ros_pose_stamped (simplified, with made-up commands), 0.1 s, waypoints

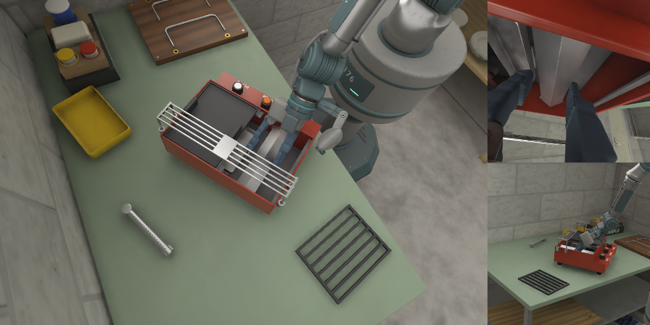R 587 148 91, 51 34 -79, -48 88 7, 59. Base. Camera 830 322 714, -25 -30 -92, -87 49 7
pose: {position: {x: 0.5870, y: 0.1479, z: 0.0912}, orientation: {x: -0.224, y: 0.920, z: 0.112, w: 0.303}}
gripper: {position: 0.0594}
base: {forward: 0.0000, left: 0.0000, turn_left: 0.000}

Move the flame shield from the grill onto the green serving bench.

pose: {position: {x: 0.5864, y: 0.1479, z: 0.0920}, orientation: {x: -0.222, y: 0.921, z: 0.116, w: 0.299}}
gripper: {position: 0.0194}
